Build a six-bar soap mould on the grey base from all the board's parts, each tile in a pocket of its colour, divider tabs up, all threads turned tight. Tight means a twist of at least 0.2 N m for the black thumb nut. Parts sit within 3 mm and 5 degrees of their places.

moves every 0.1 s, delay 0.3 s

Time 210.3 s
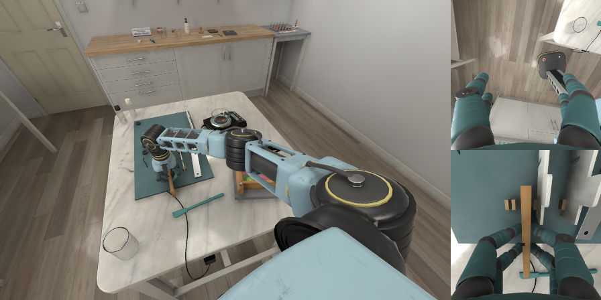C545 R441649359500600500594500535006t519490630i519511631m481511631r481490631e510578329 L378542222500600500585500553112t519566631i519434631m481434631r481566631e400523158 E457546

R508439502500498499500
R524442510499491499500
R543455517499483499500
R556471523499478500500
R563483525499476500500
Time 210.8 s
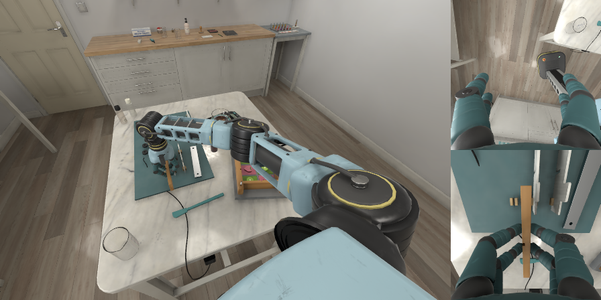C545 R442634360500600501593500536006t519490630i519511631m481511631r481490631e514574333 L378542222500600500585500553112t519566631i519434631m481434631r481566631e400523158 E457546

R565492526500475500500
R565497526500475499500
R564499526500475499500
R564499526499475499500
R564499526499475499500
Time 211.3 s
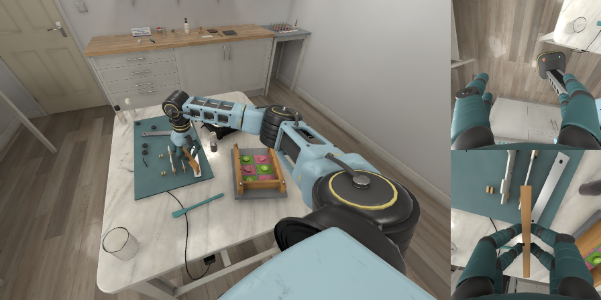C545 R464624369499600500578500563006t519490630i519511631m481511631r481490631e533568339 L378542222500600500585500553112t519566631i519434631m481434631r481566631e399523158 E457546

R564500526500475500500
R563500526500475500500
R563499526500475500500
R563500525500474500500
R563500525500474499500
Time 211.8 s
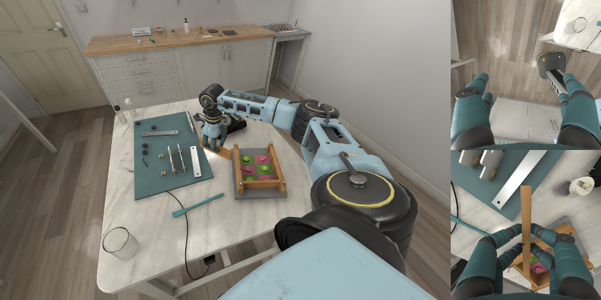C545 R490625380500600500551500586006t519490630i519511631m481511631r481490631e553565338 L378542222500600500585500553112t519566631i519434631m481434631r481566631e399522158 E457546

R563501525500475499500
R562504525500476500500
R556510523500478500500
R547516519501481500500
R531520512501487499500
